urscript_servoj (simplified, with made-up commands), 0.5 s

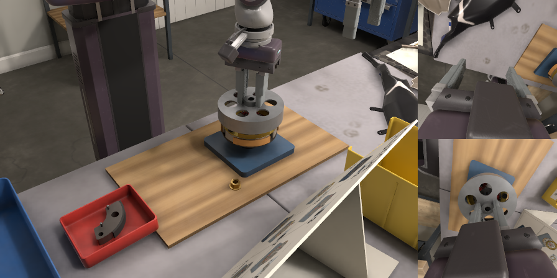R joints -33 46 31 72 0 31 -90, 437 57 136, 0 0 -100, 84 55 0, 27. L joints 32 34 25 94 0 26 -21, 403 400 192, 1 1 -100, 18 -98 -1, 94. Torso joints 789. Base. Camera 1022 -412 596, -68 42 -60, 54 84 -2
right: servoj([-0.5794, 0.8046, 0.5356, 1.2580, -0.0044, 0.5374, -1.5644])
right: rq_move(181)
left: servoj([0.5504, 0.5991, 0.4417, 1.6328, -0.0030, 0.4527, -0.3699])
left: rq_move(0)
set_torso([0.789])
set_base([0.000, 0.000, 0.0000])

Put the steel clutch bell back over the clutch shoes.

right: servoj([-0.5796, 0.8226, 0.5403, 1.2499, -0.0047, 0.5227, -1.5639])
right: rq_move(255)
set_base([0.000, 0.000, 0.0002])
